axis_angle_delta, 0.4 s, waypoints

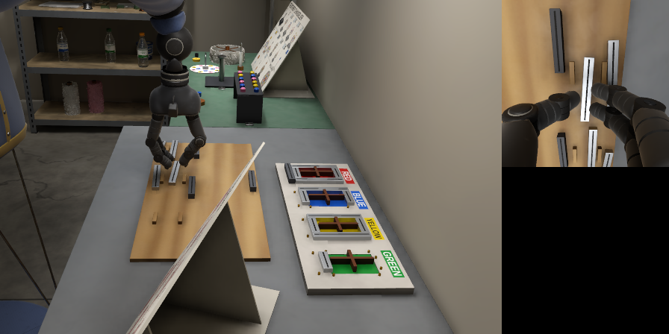R 577 56 52, -1 0 -100, -99 -13 1, 13, tips 0 -19 176, 15 17 178, -15 17 178. Base. Camera 855 -1009 561, -9 90 -43, 99 12 4

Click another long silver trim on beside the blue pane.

position: 0.1 0.0 -1.2; rotation: 0.17 -0.65 0.74 0.7; gripper: 0.9; thumb: 0.0 0.3 0.0; index: 0.0 -0.4 0.0; middle: 0.0 -0.4 0.0
base: 0.0 0.0 0.0
